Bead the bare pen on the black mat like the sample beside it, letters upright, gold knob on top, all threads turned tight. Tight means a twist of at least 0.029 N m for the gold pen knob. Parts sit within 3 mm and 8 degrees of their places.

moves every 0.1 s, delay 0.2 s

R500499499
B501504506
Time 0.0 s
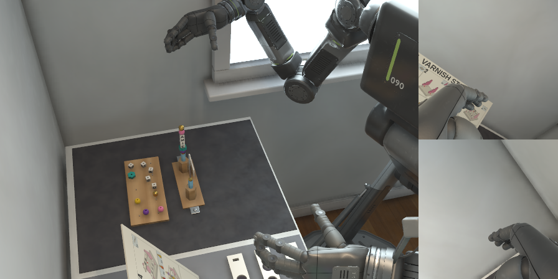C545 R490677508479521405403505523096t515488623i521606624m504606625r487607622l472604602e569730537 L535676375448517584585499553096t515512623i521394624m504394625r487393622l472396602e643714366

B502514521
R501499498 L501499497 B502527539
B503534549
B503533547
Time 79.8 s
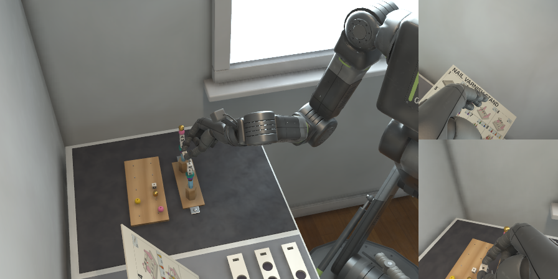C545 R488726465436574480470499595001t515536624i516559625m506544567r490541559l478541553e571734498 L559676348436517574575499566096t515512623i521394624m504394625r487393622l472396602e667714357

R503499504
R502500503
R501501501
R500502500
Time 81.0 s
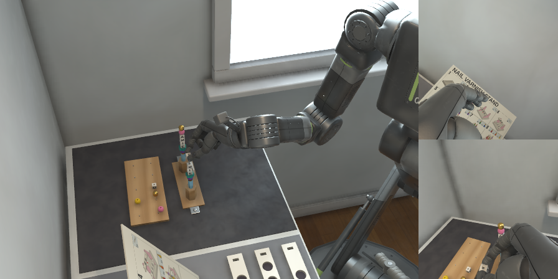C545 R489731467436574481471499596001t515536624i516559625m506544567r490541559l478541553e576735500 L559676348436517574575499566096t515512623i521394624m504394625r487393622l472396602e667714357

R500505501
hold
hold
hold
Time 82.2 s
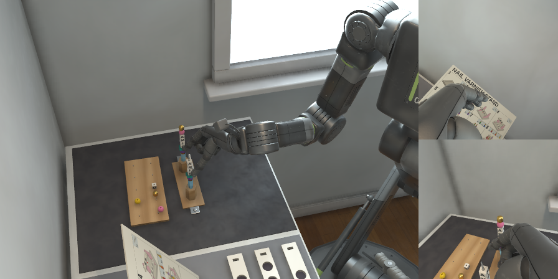C545 R489735467436574481471499596057t515499626i514596627m506545571r490540563l479539556e578735501 L559676348436517574576499566096t515512623i521394624m504394625r487393622l472396602e667714357

hold
Rr500501501l500501501
R500496500499501500500t500509502i500490502r500501501l500501501e496499500
R499489499t500512502i500484501
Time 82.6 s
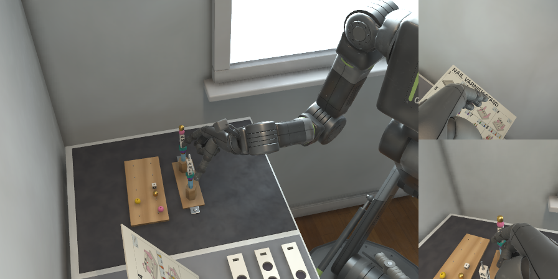C545 R490735467436574481471499596072t515488623i515605624m506544574r490539565l479538558e578735501 L559676348436517574576499566096t515512623i521394624m504394625r487393622l472396602e667714357

R497482498500503499500t500512501i500484495
R492480494500508498500t500509498i500487488
R487482491499513497500t500509493i501489484
R482488487499516497500t500511486i501490489
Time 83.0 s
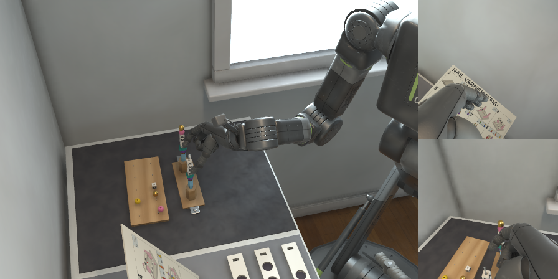C545 R489730466436575483474500597050t515501625i515586622m506544574r490540566l478539559e575735499 L559676349436517574575499566096t515512623i521394624m504394625r487393622l472396602e667714357

R480494485500517497500t501510485i502490495
R479497484500518496500t501510489i501491499
R478499485499518496500t501511495
R478502486499518497500t501510498
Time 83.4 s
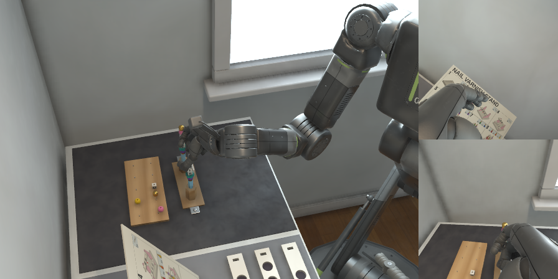C545 R481726461437577497497501600029t516514610i517572608m506544574r490540566l478539559e565731483 L559676348435517574575499566096t515512623i521394624m504394625r487393622l472396602e667714357

R480505487500518497500t500499499i501497499m500500499e480477462
R482510487499518497500t499495500i500499500m499500500e483475463
R485515489499518497500t500500499m500500501e484474468
R489519493499517497500m500500501
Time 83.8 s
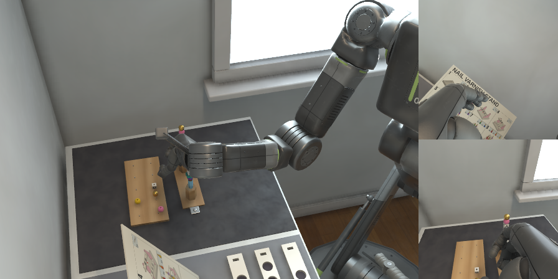C545 R472728456442581513524501597019t517522607i517567607m506544574r490540566l478539559e555722467 L559676348435517574575499566096t515512623i521394624m504394625r487393622l472396602e667714357

R494524496499515497500t501504500
R497532498500510498500t500501500
R500539500500506499500t500502500i501497499m500500498r500500499l501500499
R501542501t500503500i500500499m500500499r499500500l501500500
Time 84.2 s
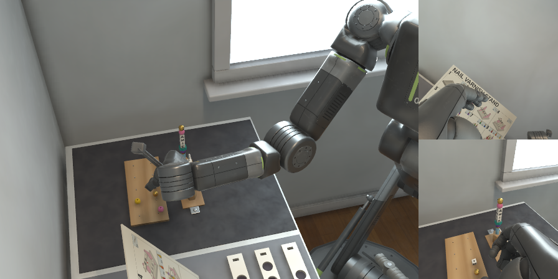C545 R468737453450583525546501589017t517523606i517567608m506544575r490540566l478539559e548712456 L559676348435517574575499566096t515512623i521394624m504394625r487393622l472396602e667713357

R501540501i500499499r500500499
R501535501i499502500m500500501r500500501l500500501
R500527501i500501501
R500519501
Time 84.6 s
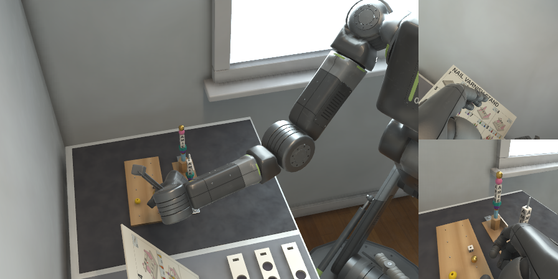C545 R468755453451583527549500587014t517526606i517566607m506544573r490540566l479539559e547711455 L559676348435517574575499566096t515512623i521394624m504394625r487393622l472396602e667713357

R500513500
R501506500
hold
hold
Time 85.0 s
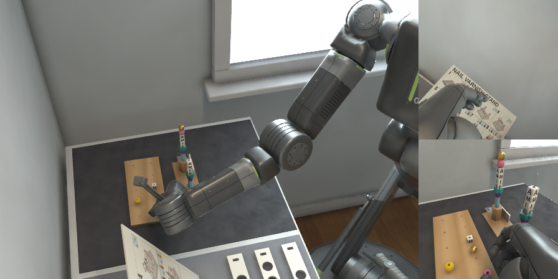C545 R468763453451583527548500587014t517527606i517568608m506544574r490540566l479539560e546710455 L559676348436517574575499566096t515512623i521394624m504394625r487393622l472396602e667713357

hold
R500500503500499499500
R499503504
R499511504
R500517502
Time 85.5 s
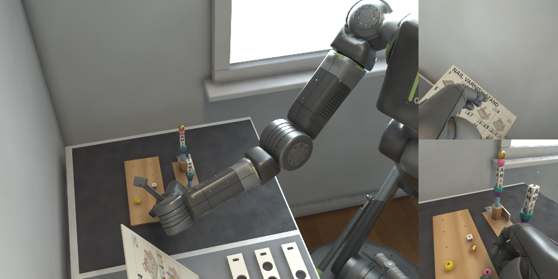C545 R468763453452583526548500588014t517526606i517568608m506544574r490540566l479539560e546710455 L559676348436517574575499566096t515512623i521394624m504394625r487393622l472396602e667713357

R500517501
R500512501
R500506501
hold
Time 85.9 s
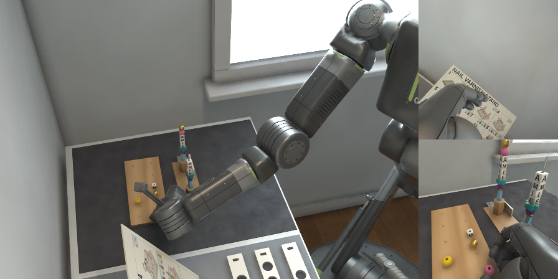C545 R468769454452584526548500588014t517526606i517568608m506544574r490540566l479539560e543708456 L559676348436517574575499566096t515512623i521394624m504394625r487393622l472396602e667713357

hold
hold
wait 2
R502499501
hold
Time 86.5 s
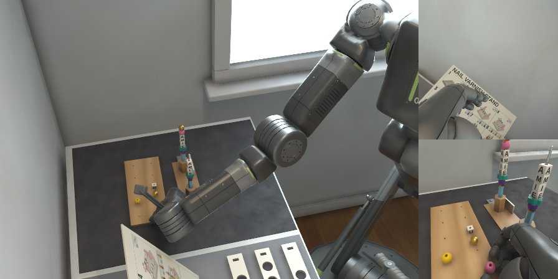C545 R468771454452584526548500588014t517526606i517568608m506544574r490540566l479539560e542707455 L559676348436517574576499566096t515512623i521394624m504394625r487393622l472396602e667713357

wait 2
Rt501503500i500497500
Rt500505500i500495500
Rt500504500i500495500
Rt500501500i501495500
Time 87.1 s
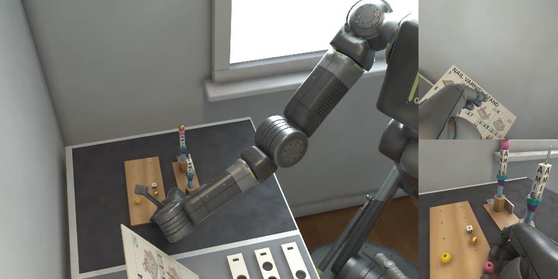C545 R468771454452584526548500588013t517527606i517567608m506544574r490540566l479539560e543707456 L559676348436517574575499566096t515512623i521394624m504394625r487393622l472396602e667713357

Rt500497500i501495500
Ri501495500
Ri500495500
Ri500495500
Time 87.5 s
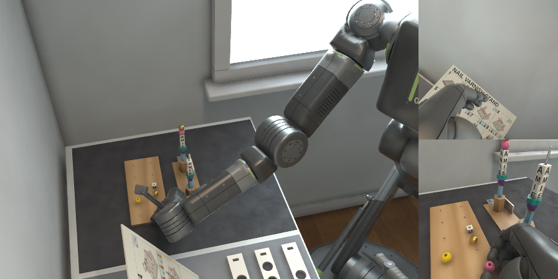C545 R468771454452584526548500588008t517529606i518561608m506544574r490540566l479539560e543707456 L559676348436517574575499566096t515512623i521394624m504394625r487393622l472396602e667713357

Rt500501500i500499499
R501499500t501504499i501498498m500500498r500500498l500500498
Rm500500497r500500497l500500497
Rt500503499i500497499m500500497r500500497
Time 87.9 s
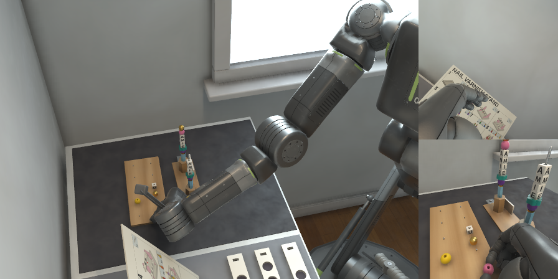C545 R468771454452584526548500588008t517527607i518556608m506544574r490540566l479539560e543707456 L559676348436517574576499566096t515512623i521394624m504394625r487393622l472396602e667713357

R500498501t500502499m500500497r500500497l501500497
R501493501i500496499m500500497r500500497
R501486501m500500497r500500497l501501498
R501478500i501496498m500500497r500501498
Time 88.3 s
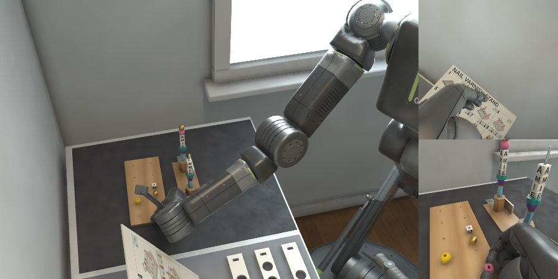C545 R468771454452584526548500588004t518531606i519556608m506544571r490540563l479539556e543707456 L559676348436517574575499566096t515512623i521394624m504394625r487393622l472396602e667713357

R500470501l500501499
R500462501
R501456501r500501499l500500499
R501452501
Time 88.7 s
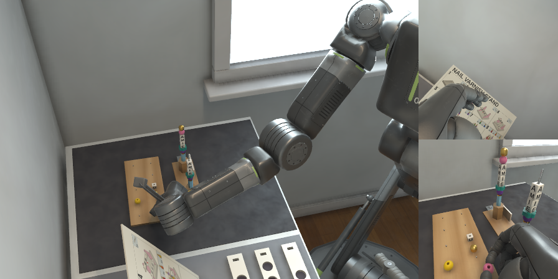C545 R468763454452584526548500588004t518531606i519556608m506544567r490541560l479540554e546711456 L559676348436517574576499566096t515512623i521394624m504394625r487393622l472396602e667713357

R501449501
R501448502e500495493
R505449505500499501500e507496486
R515457513e519503485
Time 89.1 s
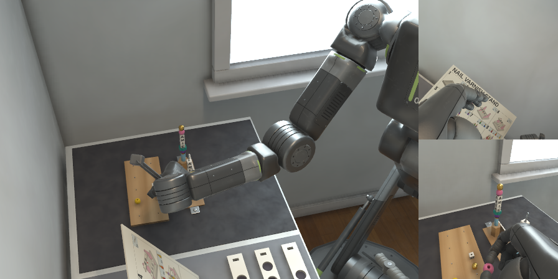C545 R469743454452584526547500588004t518531606i519556608m506544567r490542559l479540553e547711456 L559676348436517574576499566096t515512623i521394624m504394625r487393622l472396602e667713357

R525469521501499500500e526511490
R529484526501499500500e528518499
R528495525501499500500e526520506
R524504521501499500500
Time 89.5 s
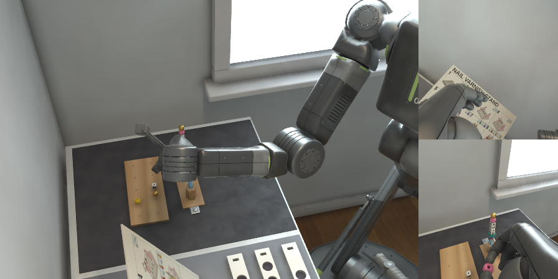C545 R474726458451584525546501589004t518531606i519556608m506544567r490542559l479540553e554713451 L559676348436517574576499566096t515512623i521394624m504394625r487393622l472396602e667714357

R518508516
R510510510
R504510505e505507509
hold
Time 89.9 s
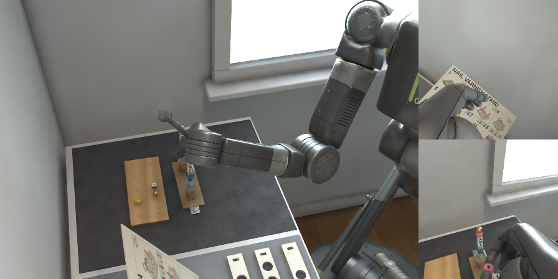C545 R484726467450583524544501590004t518531606i519556608m506544567r490542559l479540553e563720454 L559676348436517574576499566096t515512623i521394624m504394625r487393622l472396602e667714356

R501502501
hold
hold
R503500501499500500500
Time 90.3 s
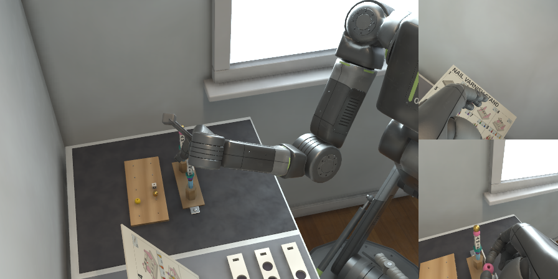C545 R485729468451583525545500589004t518531606i519556608m506544567r490542559l479540553e564722456 L559676348436517574575499566096t515512623i521394624m504394625r487393622l472396602e667714357

R505500501498500499500
R507501501497500498500
R506501501497499498500e506499495
R505501501
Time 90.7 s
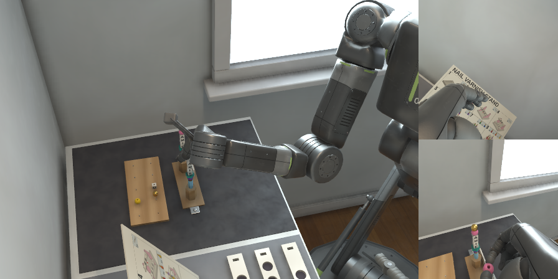C545 R486729468451584523545501589004t518531606i519556608m506544567r490542559l479540553e565722456 L559676348436517574576499566096t515512623i521394624m504394625r487393622l472396602e667714357

R503500501
R502501501
R501502501
R500504501
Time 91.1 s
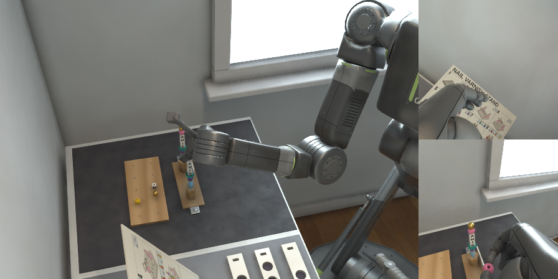C545 R488730468452585521544503590004t518531606i519556608m506544567r490542559l479540553e567722455 L559676348436517574575499566096t515512623i521394624m504394625r487393622l472396602e667713357

R500505501
R500506501e499502505
R501507501e499503507
R501509501e499504507
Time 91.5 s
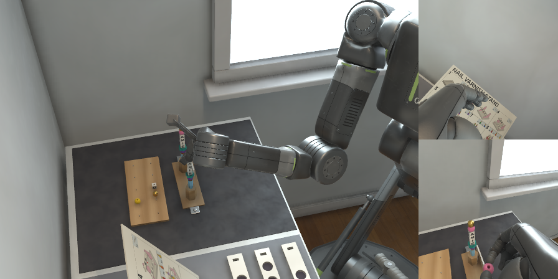C545 R488732468452585521544502590004t518531606i519556608m506544567r490542559l479540553e568722455 L559676348436517574575499566096t515512623i521394624m504394625r487393622l472396602e667714357

R500509501e500503505
R500505501e500502503
R500501501499500500500
hold
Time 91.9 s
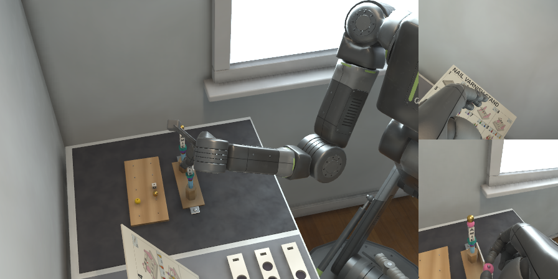C545 R488735468452585521544502590004t518531606i519556608m506544567r490542559l479540553e568724458 L559676348436517574575499566096t515512623i521394624m504394625r487393622l472396602e667714357

hold
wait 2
Rt499501500i500498499
Rt501500500i500499500
Rt500499500i500501500
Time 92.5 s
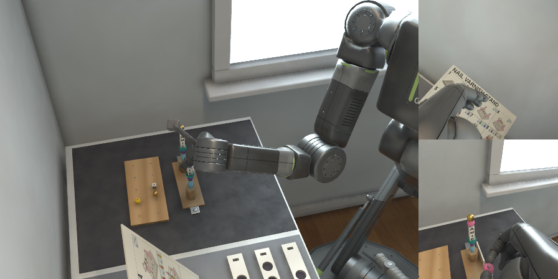C545 R488736468452586521544503590004t518531606i519556608m506544567r490542559l479540553e568724458 L559676348436517574576499566096t515512623i521394624m504394625r487393622l472396602e667714357

Rt500498500i500502500
Rt500497500i500503500
Rt500497500i500503500
Rt499495500i499509499m500500503r500500502l500500502
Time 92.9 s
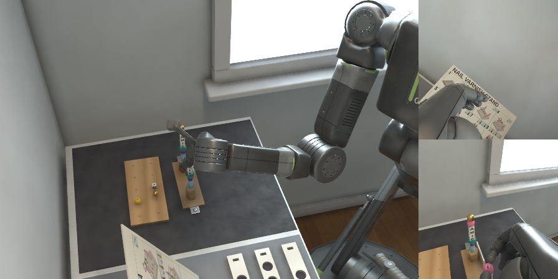C545 R488736468452586521544503590006t518530606i519557608m506544567r490542559l479540553e568724458 L559676348436517574575499566096t515512623i521394624m504394625r487393622l472396602e667714357

Rt500498500m500500505r500500503
Rt500501500m500500506r500501503
Rr500500502l500500502
Rm500500502r499500502
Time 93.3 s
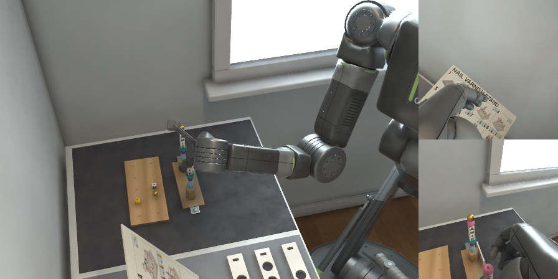C545 R488736467452586521544503590015t517525606i518565608m506544569r490542561l479540555e568724458 L559676348436517574575499566096t515512623i521394624m504394625r487393622l472396602e667714357

Rm500500501l500500502
R500494501m500500501r500500502l500500502
R499485501500500499500e496494491
R493478501499499496500r500499501e489487484
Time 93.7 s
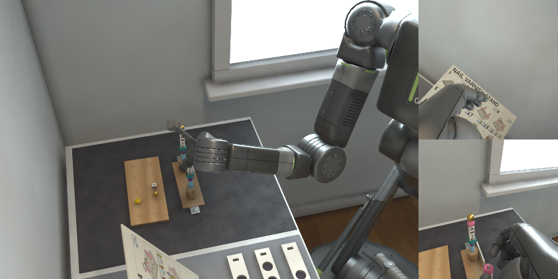C545 R488736468453586521544503590013t518527606i518567607m506543574r490542564l478540557e568724458 L559676348436517574575499566096t515512623i521394624m504394625r487393622l472396602e667714357

R484477499497498491500l501499501e478478479
R474482499495496487500r500499501e467471481
R466490499494495484500e459467486
R464500500494495482500e457467495
